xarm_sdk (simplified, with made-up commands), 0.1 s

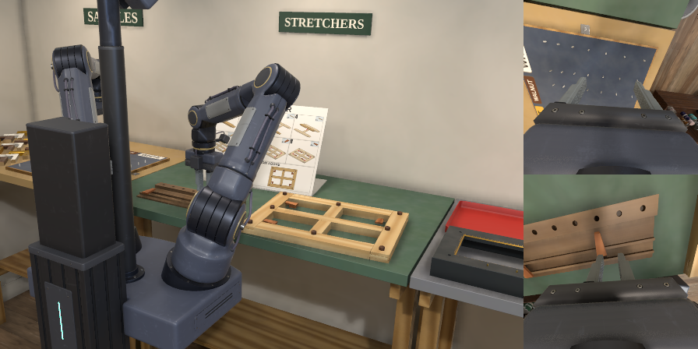R 349 37 54, -1 -1 -100, -9 -100 1, 26. L 402 521 151, 0 0 -100, -100 -7 0, 88. Base. Camera -839 -816 560, 83 46 -30, 49 -87 2
right.set_servo_cartesian([348.5, 36.8, 54.3, 179.3, 0.4, -4.9])
right.set_gripper_position(200)
left.set_servo_cartesian([401.7, 520.6, 150.5, -179.9, 0.0, -86.1])
left.set_gripper_position(683)
base.move(0.0, 0.0, 0.0)

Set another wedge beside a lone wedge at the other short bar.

right.set_servo_cartesian([349.7, 54.9, 40.6, 179.7, 0.3, 1.1])
left.set_servo_cartesian([401.7, 520.5, 150.5, -180.0, -0.1, -86.1])
